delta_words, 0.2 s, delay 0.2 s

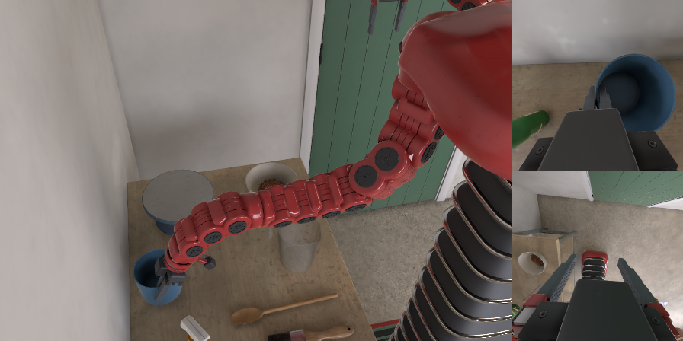R 406 734 1417, 0 100 0, 98 0 21, 80. L -254 1072 662, -43 90 -7, -25 -5 97, 6. Camera 2047, 0 69 72, 100 0 0

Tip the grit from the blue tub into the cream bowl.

R away 1 tipaway 0 L right 1 down 35 away 1 tipaway 1 close 6
